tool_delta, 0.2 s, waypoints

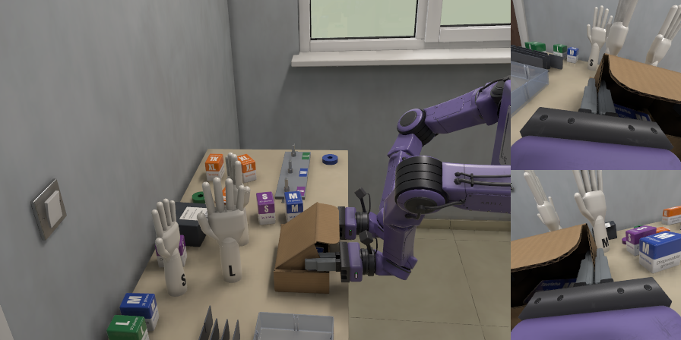R 99 811 1200, -99 -2 15, 15 4 99, 7. L 81 808 1022, -100 1 9, 9 -4 100, 6. Base. Camera 896, -3 47 88, 100 6 0

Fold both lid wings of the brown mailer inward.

R500500500500500500533 L500500500500500500494 B500500500
